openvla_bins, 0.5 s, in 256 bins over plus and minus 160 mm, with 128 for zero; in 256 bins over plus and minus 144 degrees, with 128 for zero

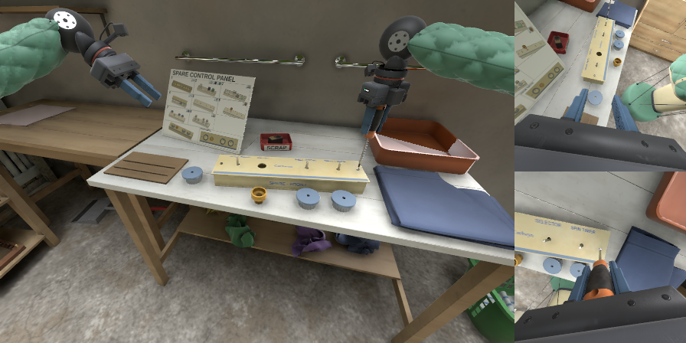R 319 -121 580, 0 81 59, 94 -19 27, 33. L -287 -199 560, 70 61 37, -9 59 -81, 44. Base. Camera 439, 0 -81 -59

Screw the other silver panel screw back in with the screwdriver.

130 134 132 128 149 143 0 128 128 128 128 128 128 103 128 128 128
